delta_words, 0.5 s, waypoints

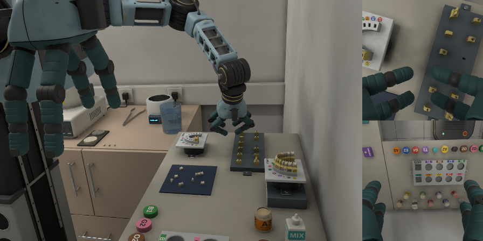R -127 114 333, 0 100 0, 23 0 97, 112, tips 19 -66 131, 19 66 131, -19 66 131, -19 -66 131. L 119 403 921, -2 93 37, 100 0 6, 20, tips 19 18 109, 19 -18 109, -19 -18 109, -19 18 109. Base. Camera 489, -3 36 93, 100 8 0

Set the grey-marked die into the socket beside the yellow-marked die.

R near 1t500500500i500500500m500500500r500500500 L right 29 down 63 near 13 cw 16 open 1t500500500i500500500m500500500r500500500 B500500500
